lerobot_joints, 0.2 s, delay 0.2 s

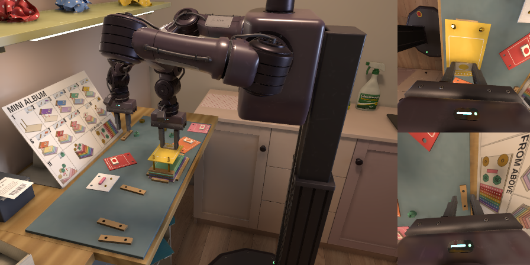R joints 95 12 -128 56 -60 23 -131, 614 -153 61, 0 -1 -100, 100 1 0, 32. L joints 100 10 -113 109 -67 2 96, 368 -3 97, 0 0 -100, 100 -2 0, 39. Torso joints 789. Base. Camera 68 868 615, 20 -87 -46, -97 -23 2
{"right_j1.pos": 94.8, "right_j2.pos": 11.7, "right_j3.pos": -127.9, "right_j4.pos": 56.1, "right_j5.pos": -60.4, "right_j6.pos": 23.2, "right_j7.pos": -131.4, "right_grip.pos": 29, "left_j1.pos": 100.4, "left_j2.pos": 10.1, "left_j3.pos": -113.4, "left_j4.pos": 108.8, "left_j5.pos": -66.6, "left_j6.pos": 2.5, "left_j7.pos": 96.2, "left_grip.pos": 35, "t1.pos": 789.3, "forward.pos": 0.0, "left.pos": 0.0, "turn_left.pos": 0.0}

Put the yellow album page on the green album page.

{"right_j1.pos": 91.0, "right_j2.pos": 10.7, "right_j3.pos": -126.5, "right_j4.pos": 52.3, "right_j5.pos": -60.4, "right_j6.pos": 21.6, "right_j7.pos": -133.4, "right_grip.pos": 29, "left_j1.pos": 97.3, "left_j2.pos": 9.1, "left_j3.pos": -115.8, "left_j4.pos": 106.6, "left_j5.pos": -64.7, "left_j6.pos": -0.3, "left_j7.pos": 94.7, "left_grip.pos": 25, "t1.pos": 789.1, "forward.pos": 0.0, "left.pos": 0.1, "turn_left.pos": 0.0}
